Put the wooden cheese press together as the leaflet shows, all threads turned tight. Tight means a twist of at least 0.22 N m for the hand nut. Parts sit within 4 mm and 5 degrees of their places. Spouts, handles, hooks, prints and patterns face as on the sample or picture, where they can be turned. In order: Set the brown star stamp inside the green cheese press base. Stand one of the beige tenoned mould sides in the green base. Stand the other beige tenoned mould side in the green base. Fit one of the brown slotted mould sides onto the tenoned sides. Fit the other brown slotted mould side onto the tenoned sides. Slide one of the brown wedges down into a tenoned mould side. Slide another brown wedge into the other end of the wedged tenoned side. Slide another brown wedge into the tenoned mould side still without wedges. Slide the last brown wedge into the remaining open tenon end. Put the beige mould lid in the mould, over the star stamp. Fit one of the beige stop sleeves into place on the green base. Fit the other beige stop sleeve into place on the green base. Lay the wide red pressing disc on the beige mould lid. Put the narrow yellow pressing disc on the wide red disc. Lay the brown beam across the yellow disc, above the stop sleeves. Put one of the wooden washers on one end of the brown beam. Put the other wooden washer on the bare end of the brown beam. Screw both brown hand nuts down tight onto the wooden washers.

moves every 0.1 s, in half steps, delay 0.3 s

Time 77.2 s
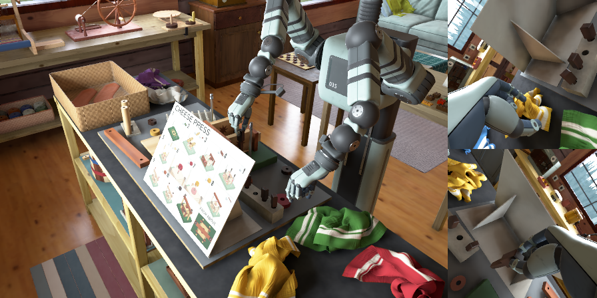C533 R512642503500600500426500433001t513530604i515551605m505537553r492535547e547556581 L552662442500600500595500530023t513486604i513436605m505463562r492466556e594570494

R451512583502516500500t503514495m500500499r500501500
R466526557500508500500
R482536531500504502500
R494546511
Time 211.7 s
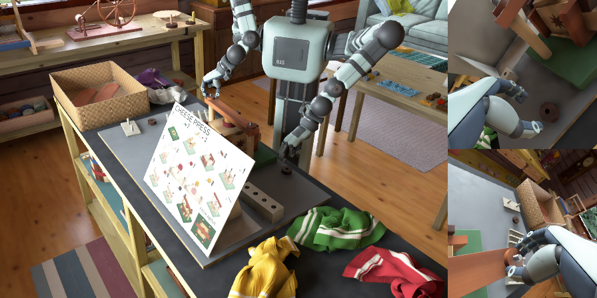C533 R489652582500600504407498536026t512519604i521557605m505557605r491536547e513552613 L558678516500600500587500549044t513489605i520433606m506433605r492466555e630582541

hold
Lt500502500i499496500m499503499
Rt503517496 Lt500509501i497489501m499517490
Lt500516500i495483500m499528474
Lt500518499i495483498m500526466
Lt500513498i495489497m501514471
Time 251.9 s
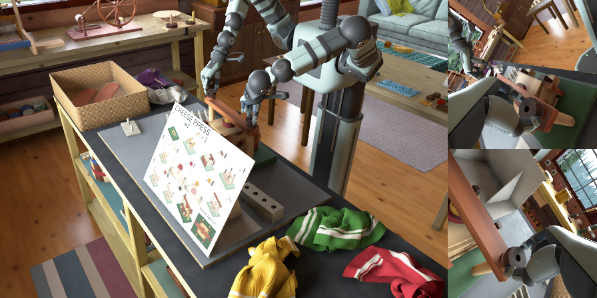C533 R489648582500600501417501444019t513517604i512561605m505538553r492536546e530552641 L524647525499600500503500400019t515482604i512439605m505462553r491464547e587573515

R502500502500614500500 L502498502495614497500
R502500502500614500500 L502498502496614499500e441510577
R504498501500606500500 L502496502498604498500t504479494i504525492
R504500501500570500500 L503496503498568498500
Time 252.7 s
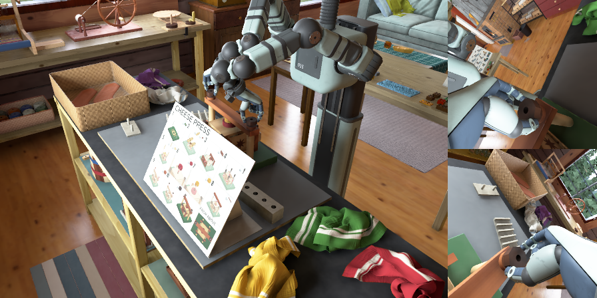C533 R489648581500600500434500575019t512518604i512561605m505538553r492536546e539564608 L524647525500600500402500482019t510483604i514439605m505462553r491464547e565578537

Lt504477494
Rt503518496i503482496 Lt504482496i501518495
Rt501506499i501494499 Lt501494499i500506499
Rt500499500i499500500 Lt500501500i500499500
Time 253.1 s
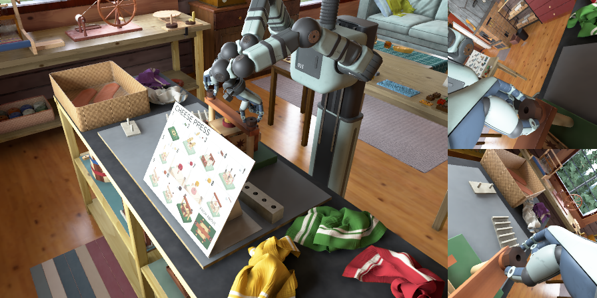C533 R489648582500600501434500575019t512518604i512561605m505538553r492536546e539564608 L524647525500600500402500483019t510483604i514440605m505462553r491464547e565578537

Ri499500500
Rt500499500i499500500 L504498501
Rt500499500 Lt501500500i500499500
R502498502500494500500t500497500i501502500 L503500503500492500500t501502500i501497500
R501498504500456500500t500493500i501506500m500499503r500499503 L503500503500456500500t501506500i500493500m500501503r500501502
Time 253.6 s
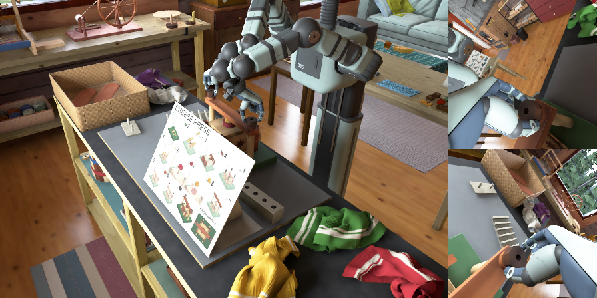C533 R489648581500600501433500574022t513516604i512564606m505538553r492536546e539564608 L524647525500600500402500482023t510485604i514438606m505462553r491464547e565578537

R500498502498416502500t500493500i502508499m500500505r500498505 L502502502500416500500t502508500i499493500m500500505r500502505
R502498502498396502500t500495500i501505500m500500505r500498507 L502500502500396500500t502504500m500500505r500502507
R502496502500392500500i500501500m500500505e478460587 L503500503500394500500m500500505
R500498502500392500500m500500504r500500504 L501500504500394502500i499500500m500501504r500500504
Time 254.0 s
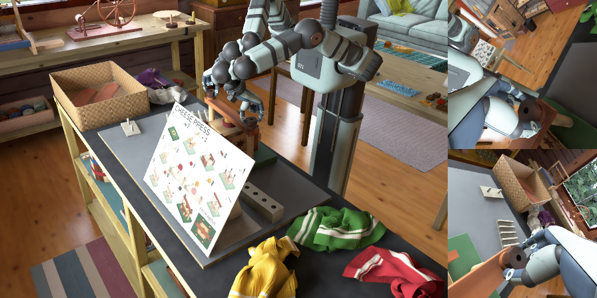C533 R488648581500600501414500551030t513511604i513569606m505537555r492535549e539559614 L524647525500600500412500453030t511490604i514432606m505463555r491465549e569578531

R498498502500392500500m500499504 L499500504500392502500m500501504
R498498502500392500500i500499500 L498498502500392500500
R498498502500390500500r500500501 L498498502502392500500
R498498502498390500500 L498498502502394502500
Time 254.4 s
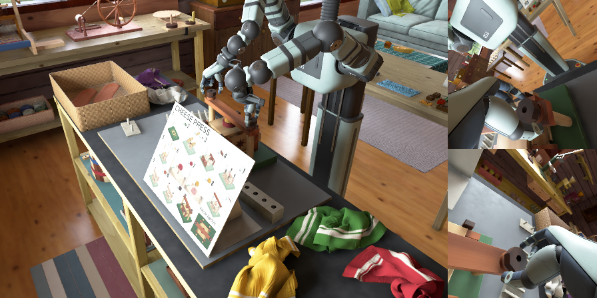C533 R489648581500600501403500476032t513509604i513570605m505537561r492534555e534552634 L524647525500600499469499405032t512492604i513431606m505463561r491466555e581575518

R500500502498390500500 L498498502502394502500e582484465
R500498502500390500500 L500498502500394500500
R500498500500390502500 L500500502500392500500
R502498500498390502500 L500498500502392500500
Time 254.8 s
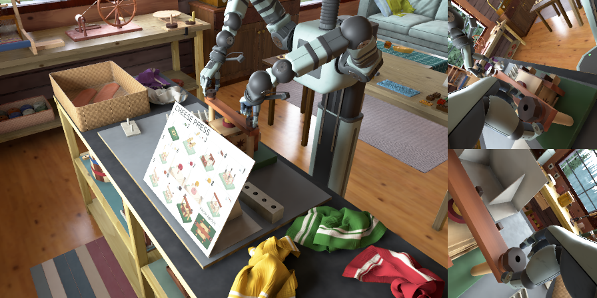C533 R489648581500600500440500420032t513509604i513570605m505536562r492534555e525554651 L524647525501600500536500407032t513492604i513431606m505463562r491466555e594571512

R502500502500390500500 L500498500502392500500e529480510
R502500502500390500500 L500498500500392500500
R502500502500390500500 L500498502500392500500
R502500502500390500500 L500498502500392500500
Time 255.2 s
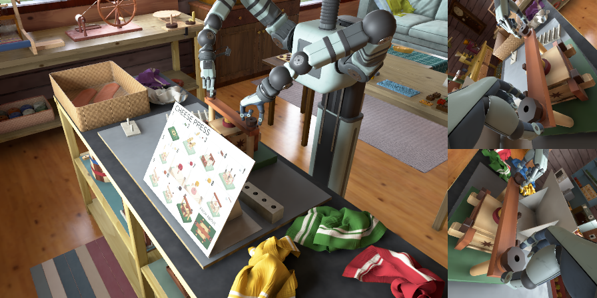C533 R489647581500600500514500401032t513509604i513570605m505536562r492534555e516562659 L524647525501600501591499458032t513492604i513431606m505463562r491466555e608567509

R505500503500390500500 L500498502500392498500
R505500503500392500500 L500498500500392498500
R503498503500392500500 L502498500500392500500
R505498503502390502500 L502498502500390500500
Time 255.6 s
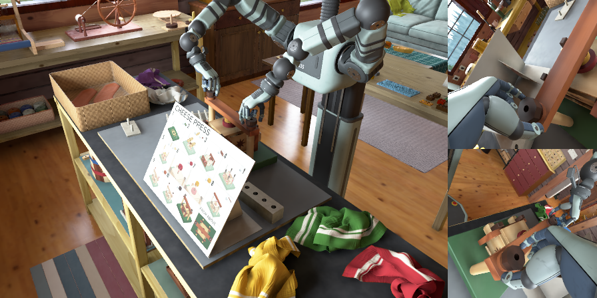C533 R489648581500600499586500450032t513509604i513570605m505536562r492534555e509572643 L524648525501600500590499543032t513492604i513431606m505463562r491466555e601557523

R505500503502392502500 L502498502500392500500
R504500501502392500500e523526421 L504498499500390500500
R504498501500398500500 L504498499500398500500
R504496501500436500500 L502500502500436500500
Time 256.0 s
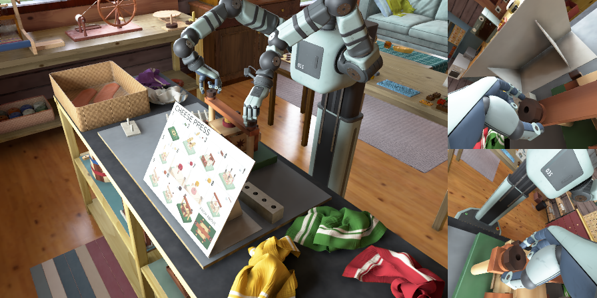C533 R489648581500600500597500525032t513509604i513570605m505536562r492534555e509580626 L524647525500600500535500594032t513492604i513431606m505463562r491466555e584556542

R504498501 L504500501500474500500
L504498501
R505498503500500502500
hold
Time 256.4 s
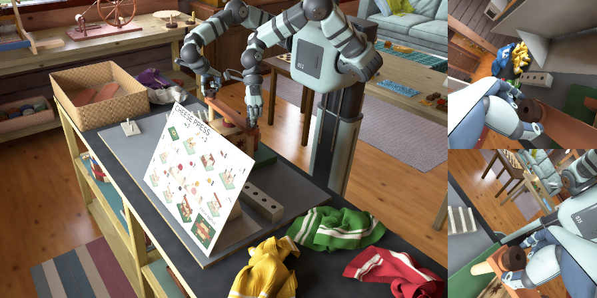C533 R489648581501600500574499568032t513509604i513570605m505536562r492534555e514581617 L524647525500600500487500599032t513492604i513431606m505463562r491466555e575561549

hold
R502500500t500502500i500499500 L500496500500502500500t500498500i500501500
R502500500500502500500t500506500i500495500 L498494502t500494500i500505500
Rt500509500i500492500 L498494502500504500500t500491500i500508500
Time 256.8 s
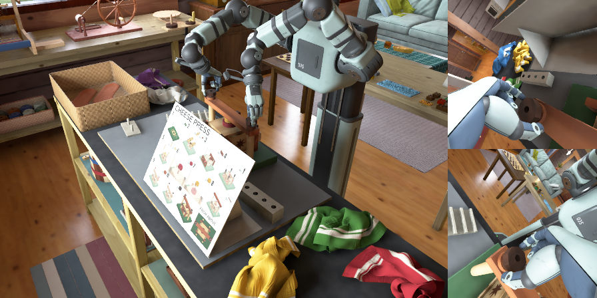C533 R489647581500600500573500568032t513509604i513570605m505536562r492534555e514580617 L524647525500600500486500599032t513492604i513431606m505463562r491466555e574561549

Rt500511500i500489500 L500494502t500489500i500510500
Rt500511500i500489500 L502496502t500489500i500511500
R502498502500502500500t500502500i500498500 Lt500501500i500502500
Rt500507498i501490497m500500499r500500499 Lt500493498i501510497m500500499r500500499
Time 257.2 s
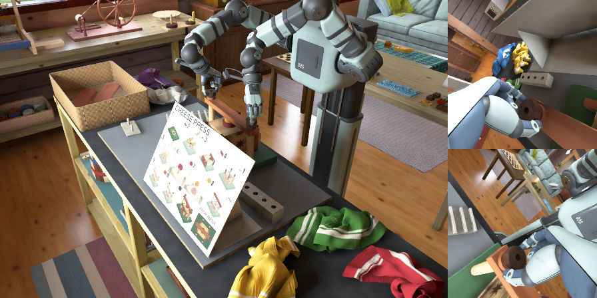C533 R489648581500600500574500567021t513516604i513563606m505536562r492534555e514581617 L523646525500600500488500599021t513484605i513437606m505463562r491466555e575561550

R502500502500504500500t501516496i502482495m500500497r500500497 L502500502500504502500t501484496i502519495m500500497r500500497
R502500502500526500500t502521494i503476493 L502500502500528502500t502478494i503523493
R502498502500556500500i503477493m500500497 L502498502500556500500m500500497e534482468
R502498502498584500500t503522494i504475493m500500497r500500498 L500498502500584500500t502477494i504524493m500500497r500500498
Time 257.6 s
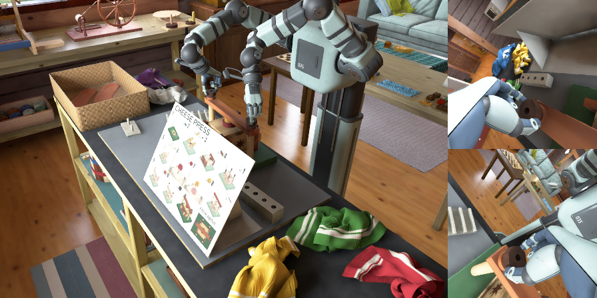C533 R489648581500600500575499566019t512518604i512562605m505536561r492534554e514581617 L523646525500600500489500599020t512483604i512439605m505463561r491466554e575561549

R502498500498602500500i504476493r500500498 L500500502500600502500r500500498
R502498500500610500500m500500497r500500498 L500500502501610504500m500500497r500500498
R500498500500612500500 L500500502500610502500t501476493r500499498
R500498500500612500500m500500497r500500498 L500500502498610502500
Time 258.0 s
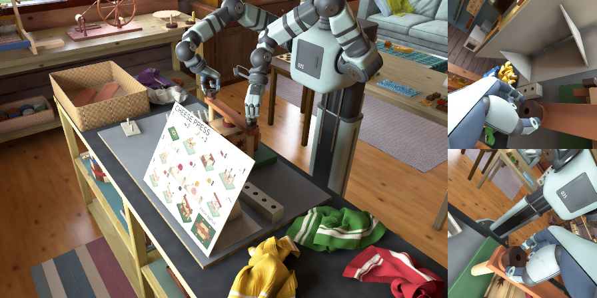C533 R489648581500600500596500528019t512518604i513562605m505536558r492534552e511580623 L523646525501600501533499594019t513483604i512440605m506463558r491466551e582557544

R500498502498612500500 L498500502498612502500t501476493m500500498r500499498e577538397
R500498502498612500500 L498500500498612502500
R500498500500612500500m500501499r500501498 L498500500500612502500
R500498500500614500500 L498500500500614502500i503521493m500499498r500499499
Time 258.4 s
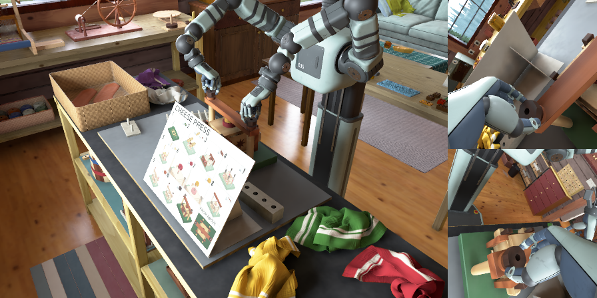C533 R489648581500600500581500441019t512518604i514561606m506536554r492534549e509571645 L523646526501600500594499533019t513484604i513441605m506463555r491465549e603557521

R500500500498612500500e525470550 L498500498498612502500
R500498500498612500500t505523493m500501499r500501499 L498500498498614502500
R500498502500610500500 L498500498498612500500
R500500500500612500500 L500500498498614500500
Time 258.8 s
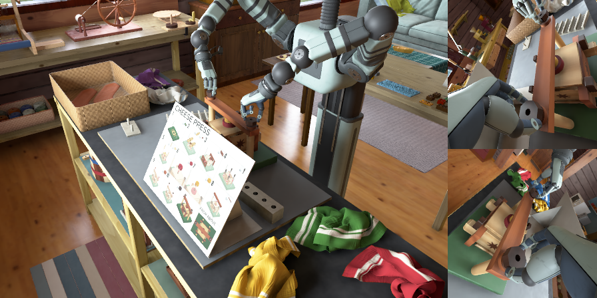C533 R489648581500600500512500401019t511517604i514561605m505537553r492535548e514564659 L523646526501600500589500455020t514486605i513442605m506462553r491464548e608566509

R502500500500612500500 L500500498498612500500
R502498500500614500500 L500500498498614500500t496475493
R502498498500614502500 L500500500500612500500
R502500498500614502500 L500500500500612498500
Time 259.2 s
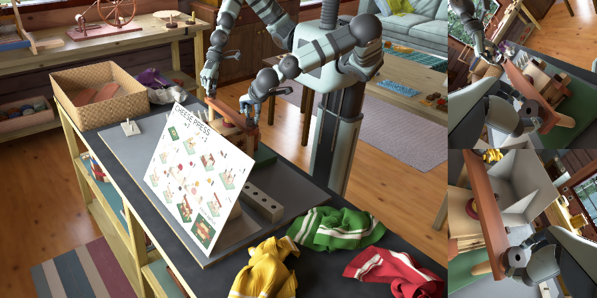C533 R489648582500600500445500416020t512518604i514561606m505538552r492535547e520558658 L524646526500600500540500408020t517485604i513441605m506462553r491464547e599569510

R502500498500614500500 L500500500498614498500
R502500498500614500500 L498498502498616498500
R502500500500614500500 L499498504498614498500
R502500500500614500500t505523494i501478493r500501500 L499498504498612498500e443514574
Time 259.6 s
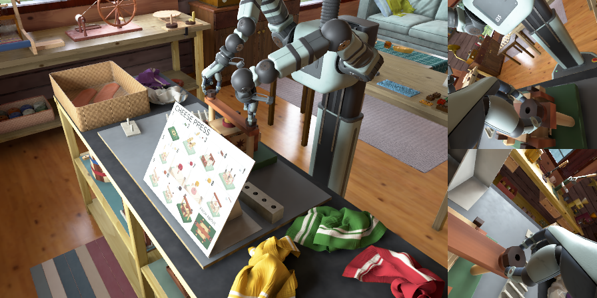C533 R489648582500600500400500492020t512517604i514561606m505538552r492536547e535553630 L524646525499600500453500412019t514483604i513439606m506462553r491464547e578576521

R504500499500608500500 L499496504496606499500
R504500499498568498500 L499496506496568499500
R503500497498528498500t505524493
L501496506498506498500
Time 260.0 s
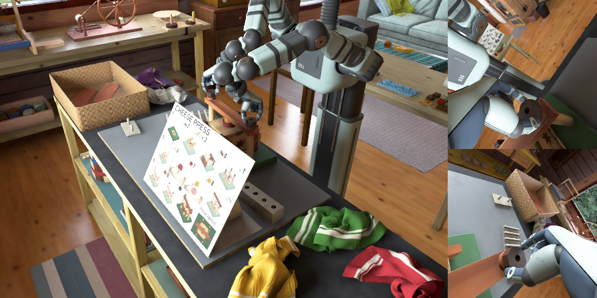C533 R489648582500600501424499565020t513517604i512560605m505538552r492536547e538562611 L524647525499600501404499471019t513483604i513439606m506462553r491464547e567578535

hold
R503500497
Rt502518496i502483496 Lt499483496i502518495
Rt501506499i501494499 Lt500494499i501506499
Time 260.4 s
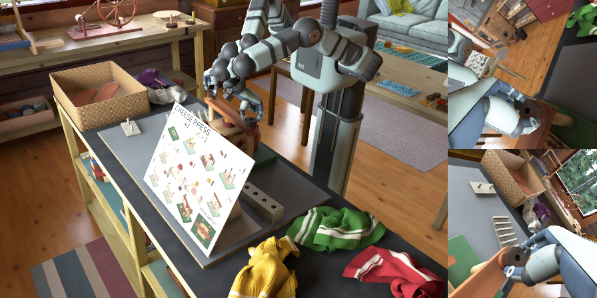C533 R489648582500600500433500575020t514517604i512560605m505538552r492536547e538564609 L524647525499600501401500484019t513483604i513440606m506462553r491464547e566578537

Rt500499500i500501500 Lt500501500i500499500
R502500500t500499500
Rt500499500 Li500499500
Rt500499500i500499500 L501498504t499500500
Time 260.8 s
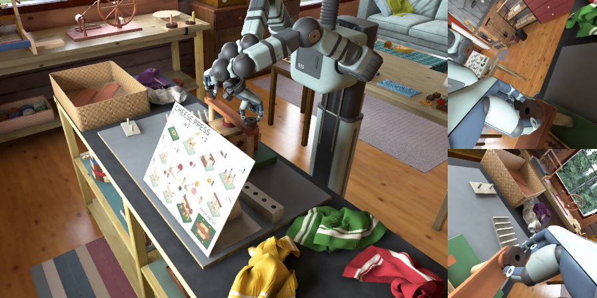C533 R489648582500600500433500574021t514517604i512562606m505538552r492536547e538564609 L524647525500600500401500484021t514484604i513439606m506462553r491464547e565578537

R502500500502492500500t500497500i500502500 L501498504500492500500t499503500i500498500
R502498500502456500500t500494500i501506500m500499503r500499502 L500500502500456500500t500507500i500494500m500501503r500501502
R500498502500418500500t499494500i501508499m500499505r500499504 L502502500500416500500t500506500i500492499m500500505r500502505
R503498503498396500500i501505500r500499504e485452581 L504502499500394500500t500504500i500493499m500500505r500502506
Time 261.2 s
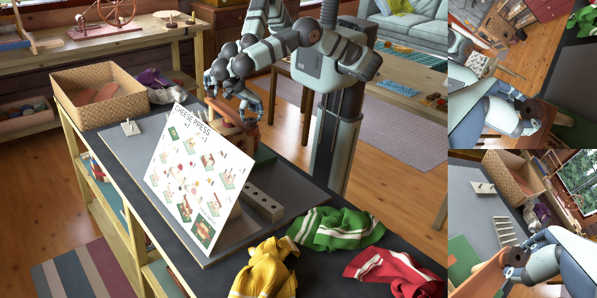C533 R489648581500600500432500573024t514515604i511564606m505538552r492536547e538564609 L524646526500600500402500482023t513485604i513436606m506462553r491464547e566578537

R503498503498392500500m500500505r500499505 L504502501500390500500i499498500m500500505r500501505
R502498502500392500500m500500505r500499504 L502500502500392500500m500500505r500500503
R498498502500392500500i500499500r500499504 L502502502502392500500m500501504r500500502
R498498500500392500500m500500503 L502500502502392502500i500501500
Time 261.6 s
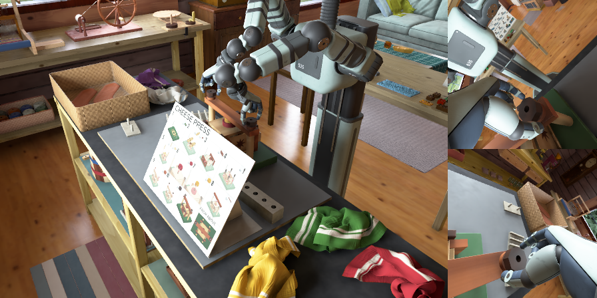C533 R489648581500600501401500515032t513509605i512570605m505537558r492535551e537554624 L524647525500600499435500424033t513491604i513429605m506463558r491466553e573577525

R498498500498392500500 L500500502500392502500
R500498502498392500500 L501498504500392500500
R501500504500390502500 L501498504502392500500e582484465
R500500502500390502500 L500498502502392500500
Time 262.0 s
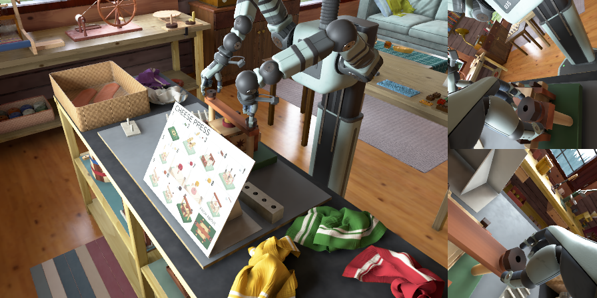C533 R489648581500600501419501442032t513509604i512570605m505537562r492534555e528553646 L524647525500600500507500400032t513492604i513430605m506464562r491466555e590573513

R500500500500392500500 L498500500500392500500
R500498500500392500500 L498500500500392500500
R500498502498390500500 L498498502500390500500e529478510
R502498502498392500500 L500498502500392500500
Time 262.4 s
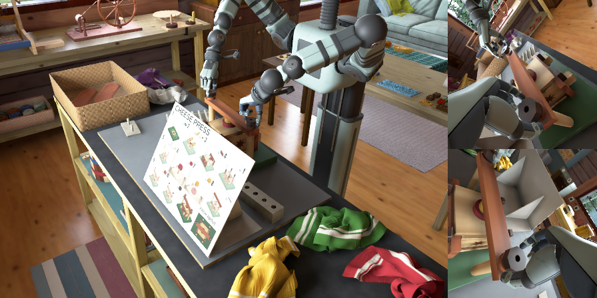C533 R489648581500600500483500401032t513509604i512570605m505537562r492534555e517561659 L524647525501600500575499434032t513492604i513430605m506464562r491466555e606568508

R504500501500390500500 L500498502500390500500
R504500501500392502500 L500498502500392500500
R505500503500392500500 L498498502502392500500
R503500503500392500500 L500498500502392500500
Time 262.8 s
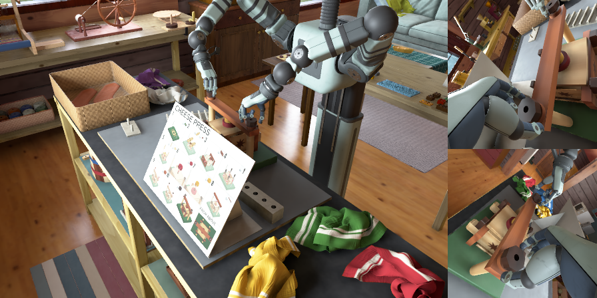C533 R489648581500600500557500418032t513509604i512570605m505537562r492534555e511568652 L524648525501600500600499506032t513492604i513430605m506464562r491466555e608562513

R505500503502392500500 L500498500500390500500
R505498503502392500500 L502498500500390500500
R505498503500394500500e514534417 L502498500500390500500
R504500501500394502500 L502498500500390500500
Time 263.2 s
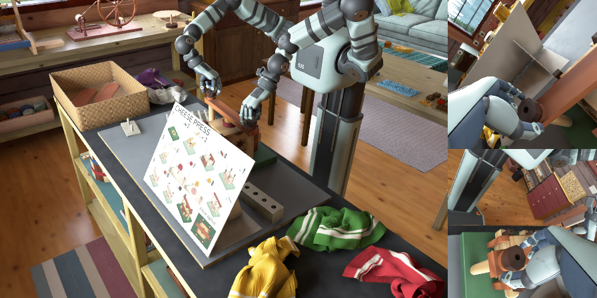C533 R489648581500600499599500483032t513509604i512570605m505537562r492534555e508576635 L523647525500600501567499574032t513492604i513430605m506464562r491466555e592555532

R506498501500400502500 L504498499500398498500
R504498501502434500500 L504498501500434500500
hold
hold
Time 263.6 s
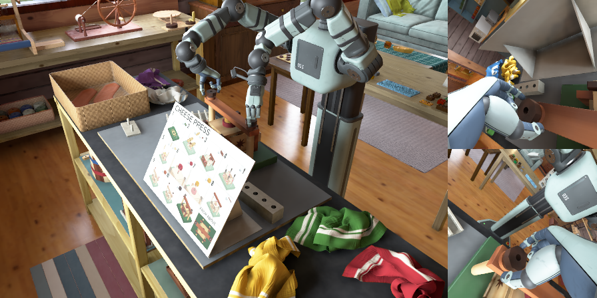C533 R489648581500600499588500548032t513509604i512570605m505537562r492534555e511580623 L523647525500600500504500600032t513492604i513430605m506464562r491466555e580558544

hold
L502498502500500500500
Rt499502500i500499500 Lt500498500i500502500
Rt499505500i500495500 L500498500t500494500i500505500
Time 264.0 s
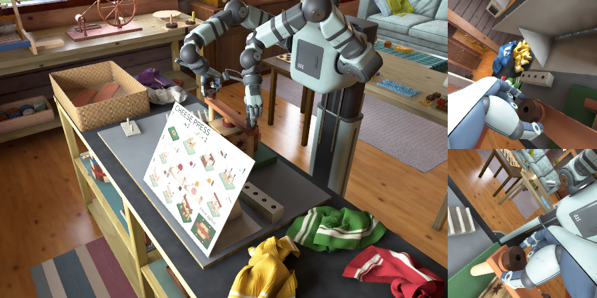C533 R489648581501600500576499565032t513509604i512570605m505537562r492534555e514581617 L524647525499600500485500599032t513492604i513430605m506464562r491466555e574562549

Rt499509500i500492500 L500494500500498500500t500491500i500508500
R502498502500502502500t500511500i500489500 L500492502t500489500i500510500
Rt500511500i500489500 Lt500489500i500511500
R502498502498502500500t500502500i500498500 Lt499498500i500502500
